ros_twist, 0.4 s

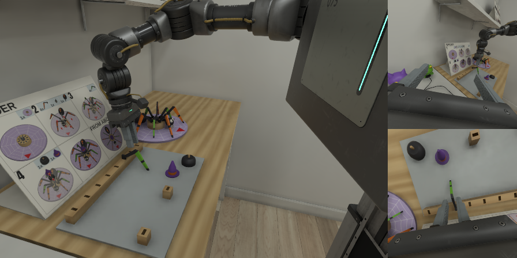R 547 -274 109, -20 4 -98, 17 98 0, 20. L 545 293 306, 51 -85 -15, -86 -51 -4, 110. Base. Camera 316 362 485, 5 -90 -44, -100 -8 5

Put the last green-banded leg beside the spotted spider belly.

right_twist: {linear: {x: 0.000, y: 0.001, z: -0.080}, angular: {x: 0.00, y: 0.00, z: 0.00}}
right_gripper: {position: 0.020}
left_twist: {linear: {x: 0.000, y: 0.000, z: 0.000}, angular: {x: 0.00, y: 0.00, z: 0.00}}
left_gripper: {position: 0.110}
cmd_vel: {linear: {x: 0.000, y: 0.000}, angular: {z: 0.000}}
